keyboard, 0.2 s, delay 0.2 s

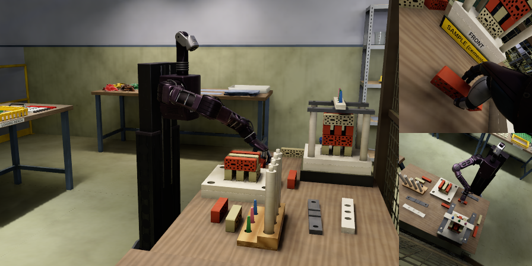R 294 542 1866, 0 100 0, 96 0 -28, 44, tips 12 11 104, 20 67 105, 5 68 106, -8 34 55, -18 33 50. Base. Camera 586, 0 21 98, 100 0 0

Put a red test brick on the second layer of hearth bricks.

> x25 thumb 0 13 0 index 0 -12 0 middle 0 -13 0
